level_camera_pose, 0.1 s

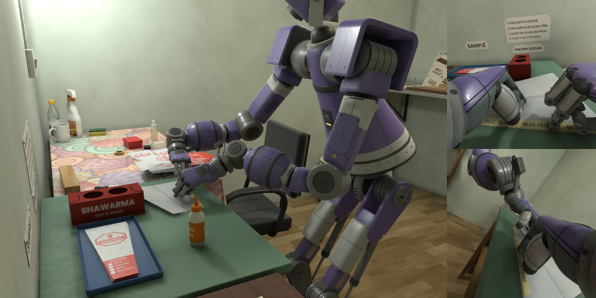R -125 448 1138, 11 86 -50, 19 -51 -84, 0, tips 21 44 80, 17 51 126, 6 43 74, -10 40 67. L -144 445 1064, -54 81 24, 69 27 67, 0, tips 21 -44 81, 17 -50 125, 6 -44 74, -10 -40 66. Base. Camera 458, 0 27 96, 100 1 0
R469612535511586450519449416000t500500500i500500500m500500500r500500500 L464611516446581524569527567000t500500500i500500500m500500500r500500500 B500500500

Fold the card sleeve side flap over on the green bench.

R469615534511586451519450416000i499500500 L466605512443580519563528572000
